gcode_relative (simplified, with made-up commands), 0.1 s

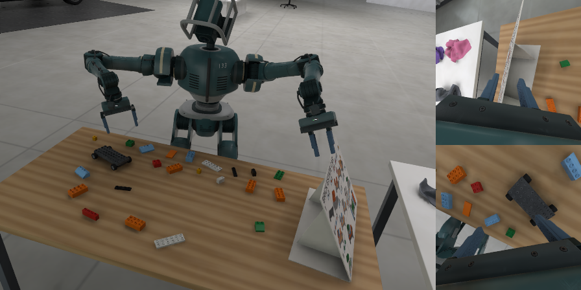R 330 -356 154, 1 18 -98, 38 -91 -17, 110. L 681 394 301, 54 27 -80, -34 -80 -50, 40. Base. Camera 1586 11 828, -86 4 -50, 0 100 7

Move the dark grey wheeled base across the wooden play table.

T1 G91 G1 X3.6 Y6.1 Z-3.8 A-0.5 B-0.2 C3.2 S110.0
